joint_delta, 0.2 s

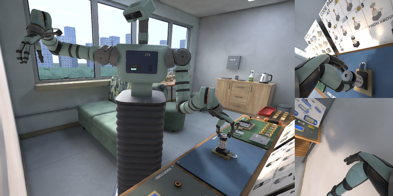R joints -22 93 47 118 117 -91 53, 358 -432 399, 0 0 -100, 100 0 0, 81, tips 13 -10 103, 18 89 104, 3 90 105. L joints 10 5 12 115 24 -148 124, 355 401 100, 0 0 -100, 2 -100 0, 32, tips 13 -17 105, 20 -61 105, 6 -61 105. Torso joints 365. Base. Camera 989 58 421, -97 -2 -25, -3 100 4

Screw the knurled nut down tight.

L501500500499500501500498t500497500i500502500m500503500 B500500500
